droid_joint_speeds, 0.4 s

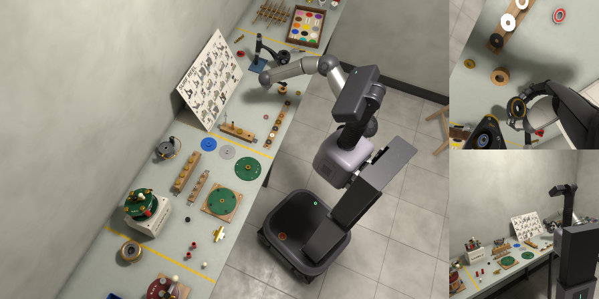R joints 121 13 29 82 -84 -62 -39, 584 -221 98, 26 -91 -31, 16 36 -92, 38, tips 14 13 105, 20 63 105, 5 64 105, -8 36 47. Torso joints 698. Base. Camera -141 798 1515, 36 -34 -87, -68 -73 0

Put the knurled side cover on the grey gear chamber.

[-0.02, -0.11, -0.33, 0.01, -0.35, 0.00, 0.02, 0.71, 0.000, 0.000, 0.000, 0.000, 0.000, 0.000, 0.000, 0.000, 0.000, 0.000, 0.000, 0.000, 0.000, 0.000, 0.000, 0.000]
